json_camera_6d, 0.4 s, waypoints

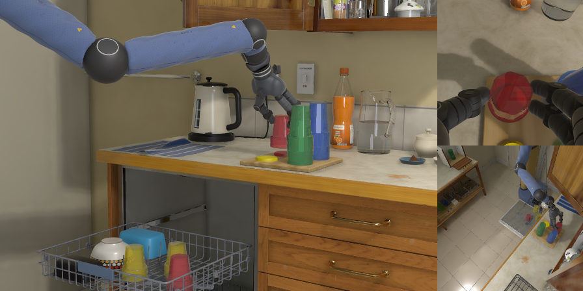R 198 -83 2168, 36 74 57, 79 9 -61, 50, tips 0 -37 176, 15 36 178, -15 36 178. Base. Camera 694, 1 -99 -14
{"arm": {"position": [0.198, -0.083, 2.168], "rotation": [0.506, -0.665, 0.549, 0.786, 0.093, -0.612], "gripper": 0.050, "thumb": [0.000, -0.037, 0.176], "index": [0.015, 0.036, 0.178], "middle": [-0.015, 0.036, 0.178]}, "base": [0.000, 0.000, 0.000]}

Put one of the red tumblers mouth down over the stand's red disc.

{"arm": {"position": [0.202, -0.082, 2.173], "rotation": [0.504, -0.669, 0.546, 0.784, 0.087, -0.615], "gripper": 0.036, "thumb": [0.000, -0.028, 0.174], "index": [0.015, 0.029, 0.177], "middle": [-0.015, 0.028, 0.177]}, "base": [0.000, 0.000, 0.001]}
